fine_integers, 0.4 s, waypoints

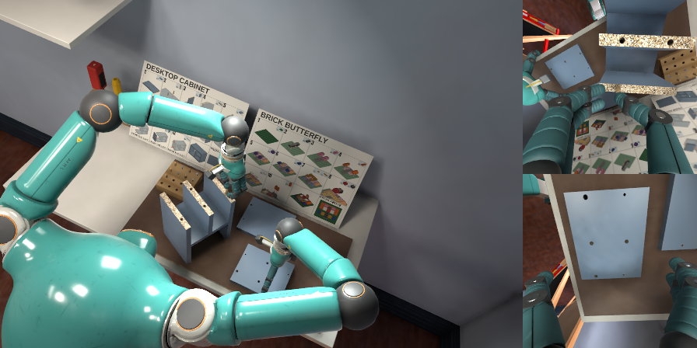R 355 -327 100, 0 0 -100, 100 1 0, 126, tips 0 -87 138, 12 86 139, -12 86 139. L 424 -120 295, -3 -5 -100, 46 89 -6, 13, tips 0 15 145, 12 -15 147, -12 -15 146. Base. Camera -193 -351 1284, 58 14 -80, 41 -90 13
35493,-32671,10000,-22103,-22315,51,12610,0,-8737,13780,1151,8621,13897,-1152,8630,13900,42383,-12002,29549,-7424,-30343,881,1261,0,1506,14533,1151,-1478,14665,-1151,-1453,14642,0,0,0

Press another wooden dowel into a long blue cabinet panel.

35497,-32668,9993,-22103,-22314,55,12610,0,-8727,13786,1151,8562,13942,-1151,8640,13890,42418,-11942,28160,-7431,-30342,885,1332,0,1544,14569,1152,-1411,14684,-1151,-1438,14645,12,-2,0
